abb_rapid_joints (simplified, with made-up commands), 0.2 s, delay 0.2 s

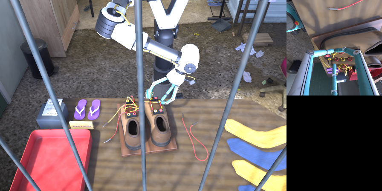R joints 98 21 -116 96 -92 89 -62, 462 -115 905, 0 -39 -92, 71 -65 27, 38, tips 0 -7 198, 8 3 198, -52 30 200. Torso joints 398. Base. Camera 1298 -304 1835, -69 8 -72, 14 99 -2
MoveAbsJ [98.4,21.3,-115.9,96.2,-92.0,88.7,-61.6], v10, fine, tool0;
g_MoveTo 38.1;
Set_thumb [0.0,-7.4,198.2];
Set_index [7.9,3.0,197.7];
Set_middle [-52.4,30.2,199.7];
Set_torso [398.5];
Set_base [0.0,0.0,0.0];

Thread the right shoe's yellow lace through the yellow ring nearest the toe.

MoveAbsJ [95.9,6.6,-120.0,82.8,-89.7,100.6,-63.8], v300, fine, tool0;
g_MoveTo 39.8;
Set_thumb [0.0,-10.1,200.8];
Set_index [7.1,5.5,200.6];
Set_middle [-51.6,30.2,199.7];
Set_base [-0.1,0.2,0.0];
